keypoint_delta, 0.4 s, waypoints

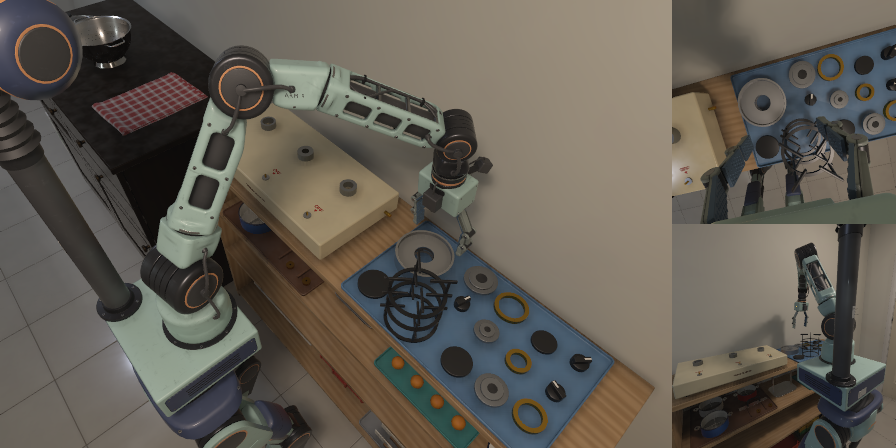R 229 754 628, 10 99 8, 66 -1 -75, 106. Base. Camera 980, 1 76 65, 100 -1 0

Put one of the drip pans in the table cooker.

R548575526526502440443502532 B500500500
